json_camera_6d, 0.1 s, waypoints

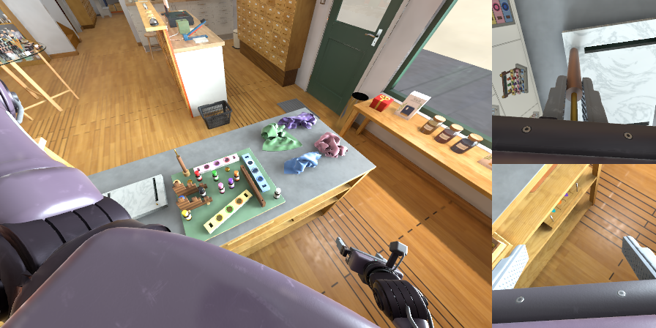R 369 281 539, 26 0 96, 91 32 -25, 110. L -635 184 635, 0 61 79, -21 -78 59, 16. Base. Camera 791, 0 -61 -79
{"right": {"position": [0.369, 0.281, 0.539], "rotation": [0.310, -0.947, -0.083, 0.913, 0.321, -0.251], "gripper": 0.110}, "left": {"position": [-0.635, 0.184, 0.635], "rotation": [-0.978, 0.166, -0.127, -0.209, -0.777, 0.594], "gripper": 0.016}, "base": [0.000, 0.000, 0.000]}

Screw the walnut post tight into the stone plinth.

{"right": {"position": [0.370, 0.281, 0.539], "rotation": [0.310, -0.947, -0.083, 0.913, 0.321, -0.250], "gripper": 0.110}, "left": {"position": [-0.636, 0.185, 0.633], "rotation": [-0.894, -0.354, 0.274, 0.448, -0.709, 0.544], "gripper": 0.000}, "base": [0.000, 0.000, 0.000]}
